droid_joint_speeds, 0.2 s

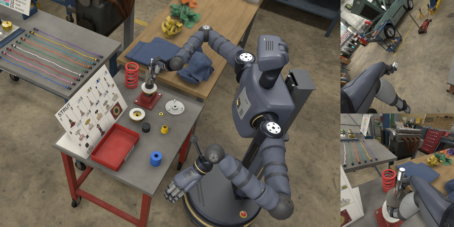R joints 79 65 -85 121 39 -100 145, 536 -356 205, 47 7 -88, 14 -99 0, 52, tips 15 13 124, 24 79 125, 6 80 125, -10 40 62, -21 39 55. L joints 91 84 -67 117 70 -91 54, 470 430 345, 0 0 -100, -91 -42 0, 96, tips 15 12 123, 21 -106 124, 4 -106 125, -13 -107 122, -28 -104 102. Torso joints 653. Base. Camera 694 1038 1512, -14 -64 -76, -99 8 11

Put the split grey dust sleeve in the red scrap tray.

[0.10, 0.00, 0.10, 0.02, 0.12, -0.11, -0.10, 0.62, 0.000, 0.000, 0.000, 0.000, 0.000, 0.000, 0.000, 0.000, 0.000, 0.001, -0.001, -0.013, -0.001, -0.001, -0.005, 0.00, -0.01, 0.00, 0.00, 0.00, 0.00, 0.00, 0.00, 0.000, 0.000, 0.000, 0.000, 0.000, 0.000, 0.000, 0.000, 0.000, 0.000, 0.000, 0.000, 0.000, 0.000, 0.000, 0.000, 0.000, 0.000, 0.00]
